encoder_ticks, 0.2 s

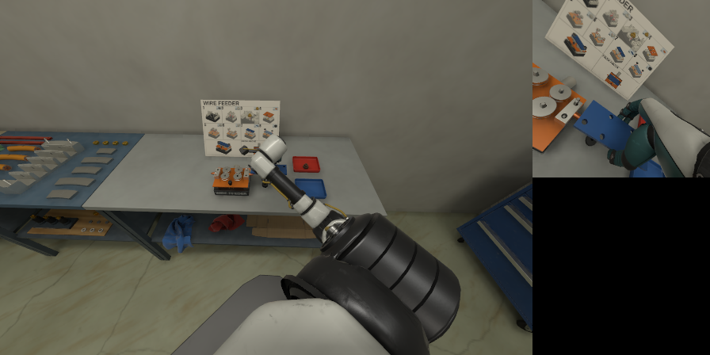R joints 10 32 106 5 -89 48, 457 -452 123, 0 0 -100, 71 -70 1, 52, tips 15 14 125, 24 81 125, 6 81 126, -10 41 57, -22 41 52. Torso joints 432. Base. Head -43 47. Camera 50 -61 675, 50 -46 -73, -68 -74 0
2162,2415,3255,2108,1033,2594,52,15,14,125,24,81,125,6,81,126,-10,41,57,-22,41,52,432,0,0,2048,1563,2582

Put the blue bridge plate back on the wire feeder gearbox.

2270,2282,3187,1990,1002,2516,38,16,37,120,23,69,124,6,68,123,-11,42,56,-21,42,50,432,0,0,2048,1563,2582
